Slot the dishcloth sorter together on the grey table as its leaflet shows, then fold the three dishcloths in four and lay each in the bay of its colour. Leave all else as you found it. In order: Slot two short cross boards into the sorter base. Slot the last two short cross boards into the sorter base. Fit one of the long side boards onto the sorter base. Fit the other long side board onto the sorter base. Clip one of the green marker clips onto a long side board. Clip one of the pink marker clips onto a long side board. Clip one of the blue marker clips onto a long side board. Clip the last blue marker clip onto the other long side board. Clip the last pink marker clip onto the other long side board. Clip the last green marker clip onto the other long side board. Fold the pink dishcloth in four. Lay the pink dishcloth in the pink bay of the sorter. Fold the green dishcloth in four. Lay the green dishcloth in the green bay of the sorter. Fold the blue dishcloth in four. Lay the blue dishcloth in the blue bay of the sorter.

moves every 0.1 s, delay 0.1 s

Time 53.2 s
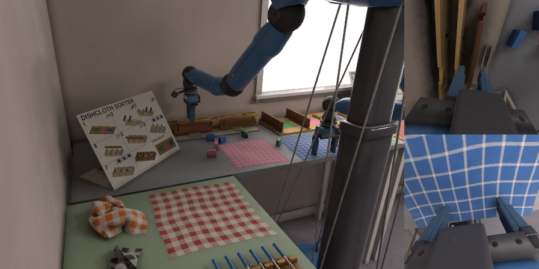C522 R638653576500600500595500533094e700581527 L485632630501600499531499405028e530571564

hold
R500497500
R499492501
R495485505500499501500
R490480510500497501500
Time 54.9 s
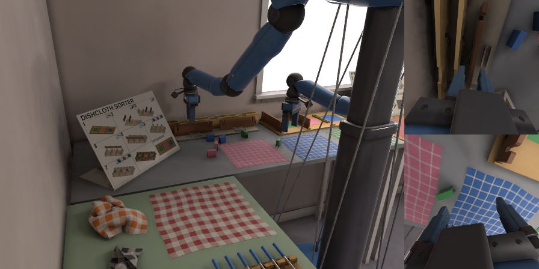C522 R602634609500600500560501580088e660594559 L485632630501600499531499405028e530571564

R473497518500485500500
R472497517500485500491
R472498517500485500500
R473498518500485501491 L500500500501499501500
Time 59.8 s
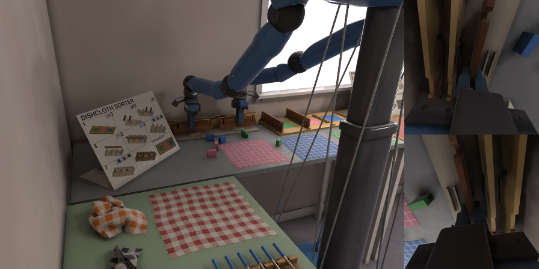C522 R550642652500600500467500595012e608556603 L486640629499600500533501406012e531572563

R502479498 L505467495
R503477497 L509466492
R504476495 L513475492500495499500
R506478494 L515486492499490499500
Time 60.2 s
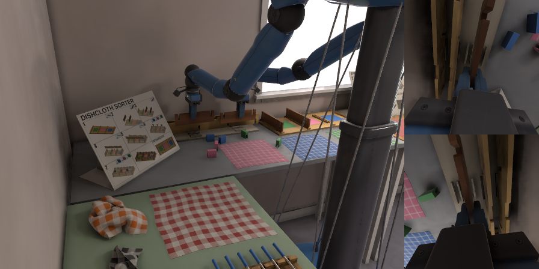C522 R552631650500600500467500595012e612563599 L490626626500600501538501407012e534576560

R509482493500501500500 L516493494499488500500
R512486494500503500500 L517498495500487500500
R515491495500505500500 L517500495500486499500
R517495495500507500500 L517500494500486499500
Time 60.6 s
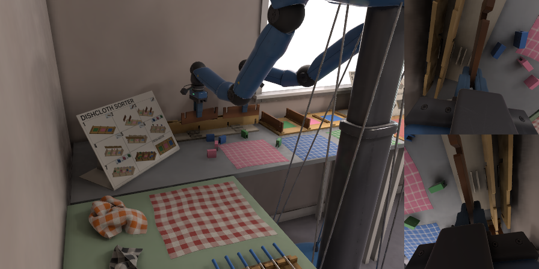C522 R556626648500600500472500596012e617570596 L496626624500600500554500416012e538579556

R518498495499509500500 L517499494500486500500
R518499495499509500500 L517499494500486500500
R519500496500508500500 L517499495500486500500
R519500496500508500500 L518499495500486500500
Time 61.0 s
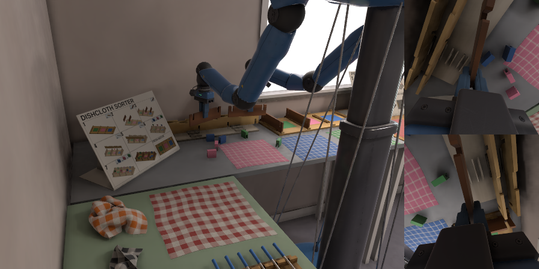C522 R565625646499600500486500599012e623576592 L505625621500600500572501431012e542582553

R519499496500509500500 L518500494500486500500
R519499496500509499500 L517499495500486499500
R519500496500508499500 L517499495500486499500
R519499496500508500500 L516499495500486500500
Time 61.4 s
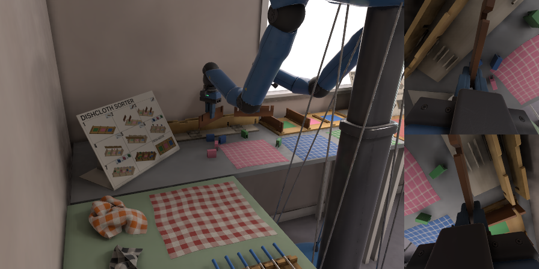C522 R572625644500600500497500600012e629580589 L511625619500600501584500446012e546585549

R519499495500509500500 L517500494500486500500
R518499496500509500500 L517499495500486500500
R516500498500508500500 L517499497500486500500
R515500499500508500500 L517500500500486499500
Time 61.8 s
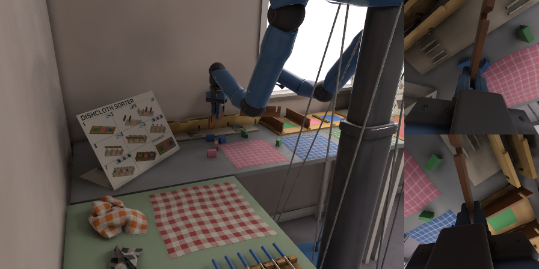C522 R580625642500600500510500599012e635583586 L519625617499600501594501465012e550587546

R513500500500509500500 L516500502500486499500
R512500500500509500500 L516500503500487500500
R511499501500508500500 L516499503500487500500
R511499501500508500500 L516499503500486500500
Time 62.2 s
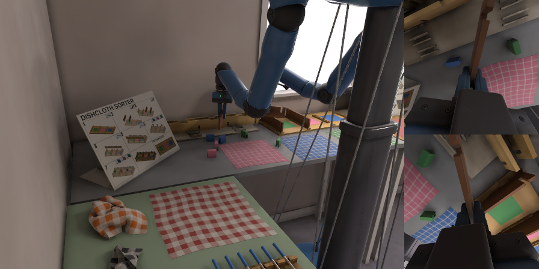C522 R586625643499600500523500597012e638585584 L526625618500600500599500486012e553588545

R511500501500509500500 L516499503500486500500
R511500501500509500500 L516500503500486499500
R511499501500508500500 L516500503500486499500
R511499501500508499500 L516500503500486500500
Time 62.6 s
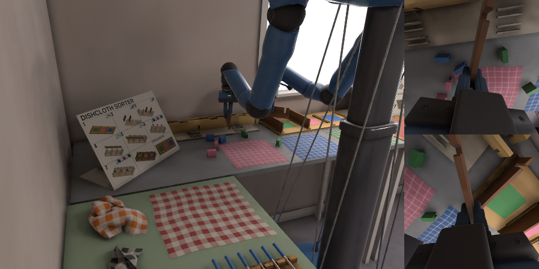C522 R591625643500600500537500593012e641586583 L534625619500600500599500510012e555588545

R511500501500508499500 L516499503500486500500
R512500501500508500500 L517499503500486500500
R512499501500509500500 L517499503500486500500
R511499501500509500500 L516499503500486500500
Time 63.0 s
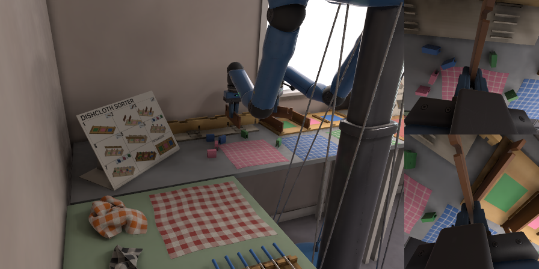C522 R596625643500600500548500588012e643587582 L540625621500600500596500529012e557588546

R511500501500508500500 L516500503500486500500
R511500501500508500500 L516500503500486500500
R511499501500509500500 L516500503500486500500
R511499502500509500500 L516499503501486499500
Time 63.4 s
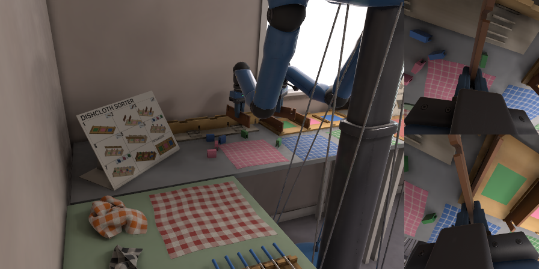C522 R600625644500600500559500581012e645588581 L547625622500600500587500549012e559588546

R511500501500508500500 L516499503501486499500
R511500500500508500500 L516499503500487500500
R510500501500507500500 L513499502500489500500
R507499501500506500500 L511500502500491500500
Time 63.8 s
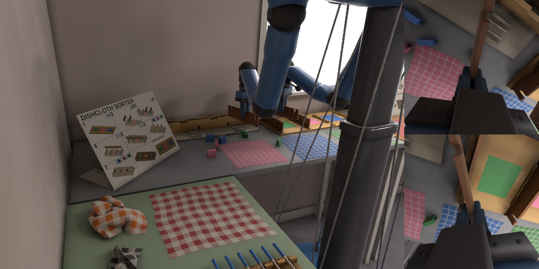C522 R605625645500600500568500573012e647589580 L554625623500600500576500565012e561588546

R504499500500504500500 L507500501500494500500
R503499500 L504499501500497500500
hold
L501500500500499500500
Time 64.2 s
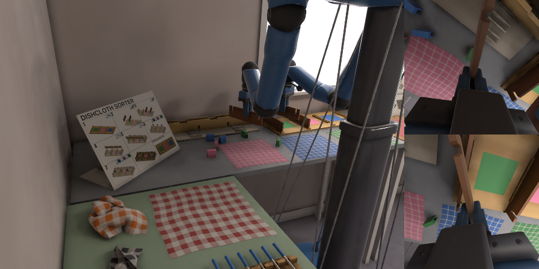C522 R607625645500600500571500571012e648589580 L556625624500600500572500570012e562588547

R500500500
hold
B500499499
B501493492
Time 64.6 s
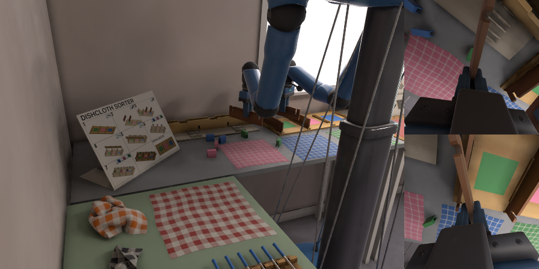C522 R607625645500600500571500571012e648589580 L556625624500600500571500570012e562588547

L500499500 B503481478
B505468463
B506456450
B506447440
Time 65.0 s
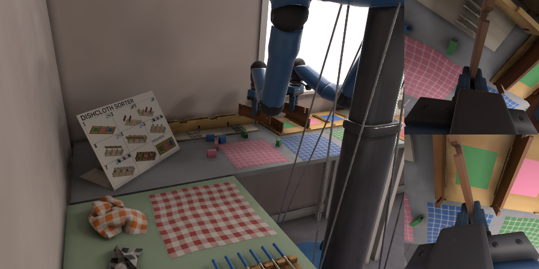C522 R636625653501600500579499561012e666589583 L583625639500600500580499560012e576588559

R505501501500501501500 B507442434
B507440432
B506442433
B505447439
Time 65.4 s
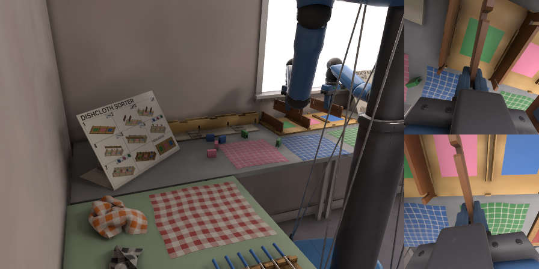C522 R682626659500600500589500545012e702589585 L628625655500600500589500545012e610588579

B505455447
R498498499 B504465459
B503478474
B502491489
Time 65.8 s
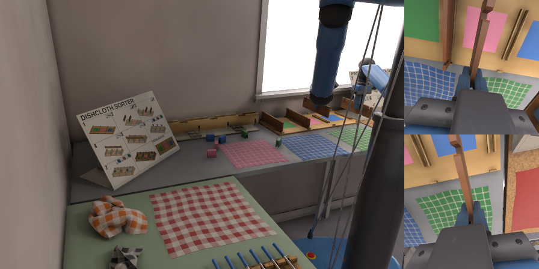C522 R715626658499600500594501533012e724589581 L660625660499600500594501533012e632588588

hold
hold
hold
hold
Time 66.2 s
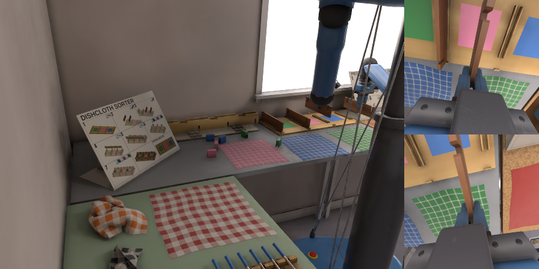C522 R713625658501600500594499533012e724589581 L658625660500600500594500533012e632588588

hold
hold
hold
hold
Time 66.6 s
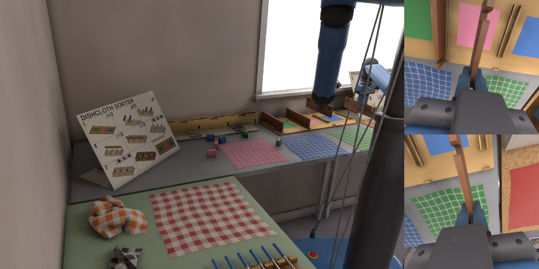C522 R715625658500600500594500533012e724589581 L660625660500600500594500533012e632588588

hold
R501501502 L502500501
R503503506 L505502503
R505506511 L509504506
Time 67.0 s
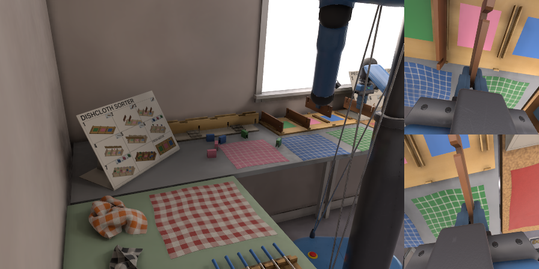C522 R714626659500600500594500533012e724589582 L660626661500600500594500533012e632588589

R505509517500499500500 L512505508500499500500
R506511521 L513507509
R506512524500499500500 L515508511
R505513524 L516508512
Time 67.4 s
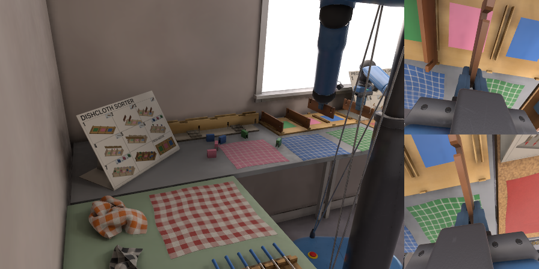C522 R717631668500600500594500534012e725586589 L666629665500600500594500534012e635585593

R504512524501499500500 L516508512500499500500
R501510525 L515509512
R498508526 L513509513501499499500
R495507527 L510510515
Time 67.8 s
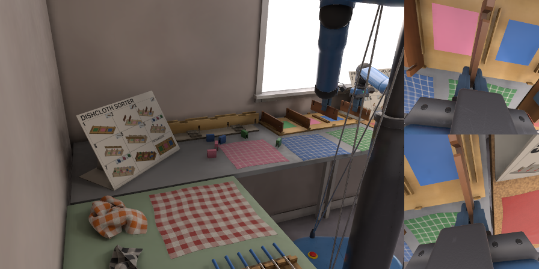C522 R718636679500600500594500535012e724581599 L673633670500600500594500535012e639582598

R494507527 L507511516
R493506527 L503511517500500500500
R492505526 L501510517
R493503522 L499508514
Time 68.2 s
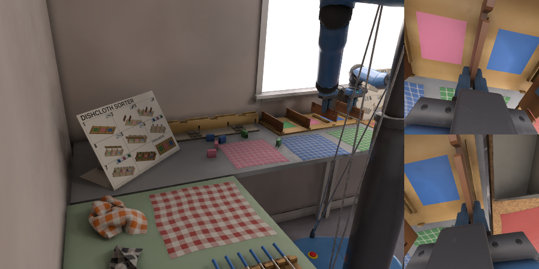C522 R715640692500600500594500535012e723572612 L675639679500600500594500535012e642577605

R494502517 L498505511
R495501511 L498502508
R497499506 L499501504
R499499502
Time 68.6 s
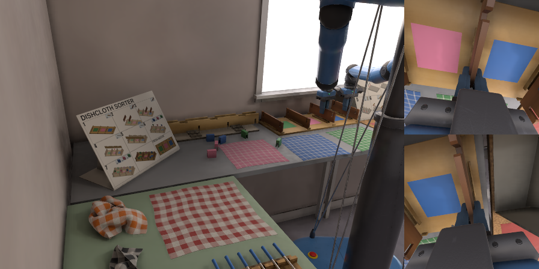C522 R713640696500600500594500535012e721566618 L674640682500600500594500535012e642575608

L500499500
hold
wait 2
L500500500
R500500500
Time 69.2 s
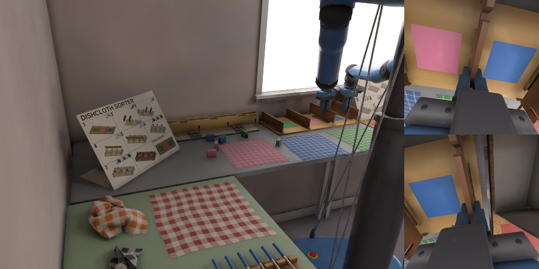C522 R713640696500600500594500535012e721565618 L674640682500600500594500535012e642575608

R501500500 L500500500
R501500500 L501501501
R501501500499500500500 L501502501
R501502500 L501502500
